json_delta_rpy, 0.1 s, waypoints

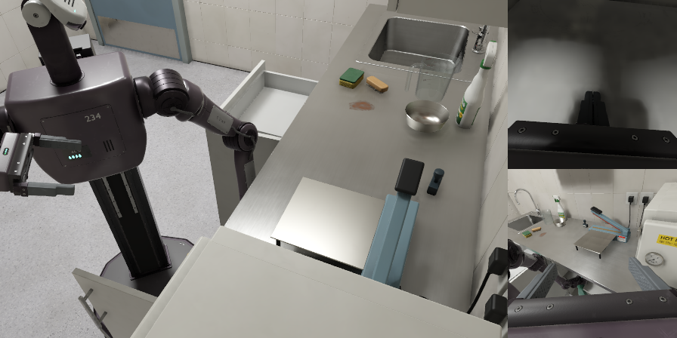R 372 -3 1272, 13 93 -34, 99 -16 -5, 110. L 334 543 541, 56 57 -60, 71 -70 0, 0. Camera 1027 155 1788, -69 22 -69, 34 94 -4

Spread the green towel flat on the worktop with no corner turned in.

{"right": {"position": {"x": -0.5, "y": 0.3, "z": 0.1}, "rotation": {"roll": 0.1, "pitch": -0.1, "yaw": 0.0}}, "left": {"position": {"x": 46.6, "y": 47.7, "z": -0.1}, "rotation": {"roll": -0.3, "pitch": 0.4, "yaw": 0.0}}}
